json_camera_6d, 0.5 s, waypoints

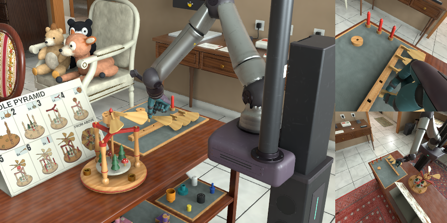R -65 14 1684, -30 83 47, 55 -26 80, 0, tips 15 39 124, 16 55 125, 6 44 65, -10 42 57, -21 41 53. Base. Camera 790, 1 -92 -40
{"arm": {"position": [-0.065, 0.014, 1.684], "rotation": [-0.784, -0.493, 0.377, 0.545, -0.256, 0.798], "gripper": 0.000, "thumb": [0.015, 0.039, 0.124], "index": [0.016, 0.055, 0.125], "middle": [0.006, 0.044, 0.065], "ring": [-0.010, 0.042, 0.057], "little": [-0.021, 0.041, 0.053]}, "base": [0.000, 0.000, 0.000]}

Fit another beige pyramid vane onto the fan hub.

{"arm": {"position": [-0.121, -0.022, 1.492], "rotation": [-0.974, -0.214, -0.072, -0.029, -0.197, 0.980], "gripper": 0.000, "thumb": [0.016, 0.045, 0.122], "index": [0.017, 0.048, 0.123], "middle": [0.006, 0.044, 0.065], "ring": [-0.010, 0.043, 0.057], "little": [-0.021, 0.040, 0.053]}, "base": [0.000, 0.000, 0.000]}
